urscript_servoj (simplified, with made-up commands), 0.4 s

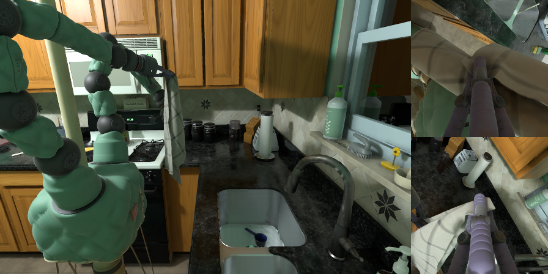R joints -68 -12 19 119 -100 21 33, 305 216 820, 62 73 -27, 48 -8 87, 4. L joints 49 -19 19 129 36 51 -13, 307 306 518, 41 -52 -75, 75 -27 60, 4. Torso joints 380. Camera 483 -767 842, -3 95 -30, 100 2 -2
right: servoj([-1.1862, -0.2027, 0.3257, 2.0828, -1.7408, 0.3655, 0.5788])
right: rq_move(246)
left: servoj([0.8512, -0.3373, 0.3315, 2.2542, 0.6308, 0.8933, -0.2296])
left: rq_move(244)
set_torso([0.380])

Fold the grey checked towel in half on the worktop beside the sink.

right: servoj([-1.1060, -0.2169, 0.3545, 2.0705, -1.9007, 0.1973, 0.4676])
right: rq_move(255)
left: servoj([0.6947, -0.3131, 0.2194, 2.1151, 0.1585, 0.9273, 0.0014])
left: rq_move(255)
